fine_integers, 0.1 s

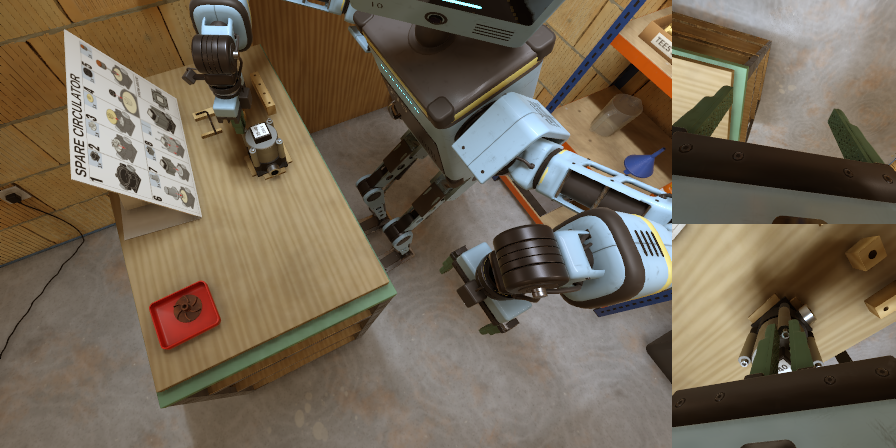R 517 -149 146, -1 0 -100, -49 -87 1, 13. L 307 463 231, 0 0 -100, 0 100 0, 110. Base. Camera 589 470 838, -21 -36 -91, -89 46 3
51655,-14916,14554,30321,-7972,-142,1288,30690,46311,23139,4,31403,2,11000,0,0,0

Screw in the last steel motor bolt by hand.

51688,-14729,14550,31319,156,-102,1288,30676,46306,23134,3,31399,5,11000,0,-2,0
